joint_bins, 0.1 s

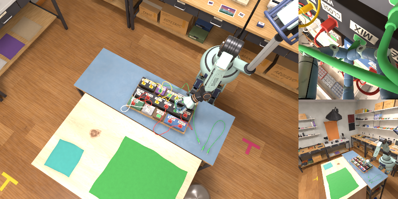R joints 0 19 129 60 -34 -146, 494 -121 85, 58 -48 -65, 32 88 -36, 0, tips 0 -9 134, 4 3 131, -8 6 133. Torso joints 255. Base. Camera 1089 -24 1626, -34 -18 -92, -51 86 2

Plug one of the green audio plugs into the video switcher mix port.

128 129 128 128 128 128 41 128 128 127 127 128 126 129 128 126 128 128 128 128
